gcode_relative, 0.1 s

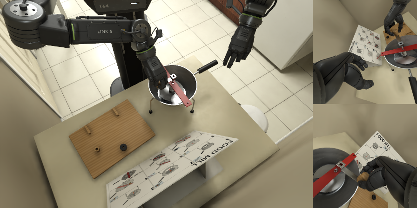R 422 107 220, 0 0 -100, 89 46 0, 17, tips 13 24 104, 20 53 106, 6 54 106, -8 35 50, -18 34 45. L 416 347 305, 0 0 -100, -85 53 0, 36, tips 12 -15 105, 20 -64 105, 5 -64 106, -8 -34 56, -18 -33 50. Base. Camera 849 50 857, -47 5 -88, 13 99 -1

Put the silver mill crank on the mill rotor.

T1 G91 G1 X-1.8 Y0.1 Z-3.4 A1.0 B-0.6 C-0.8 S2.1
T2 G91 G1 X0.0 Y0.0 Z0.0 A0.0 B0.0 C0.0 S36.5
